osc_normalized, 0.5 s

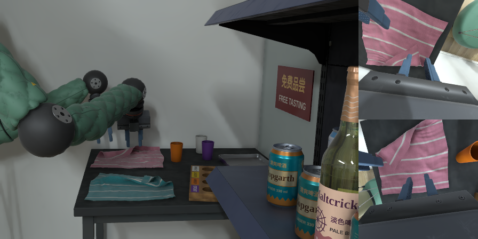R 685 110 881, 9 38 -92, 99 -11 5, 31. L 588 184 880, 15 -2 -99, -98 10 -15, 33. Base. Camera 458 -1322 1228, 26 95 -18, 97 -26 3

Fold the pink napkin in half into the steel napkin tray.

[0.017, -0.024, -0.010, 0.003, 0.006, 0.000, 0.44, 0.013, -0.024, -0.004, 0.003, 0.006, 0.000, 0.40, 0.285, -0.205, -0.002]
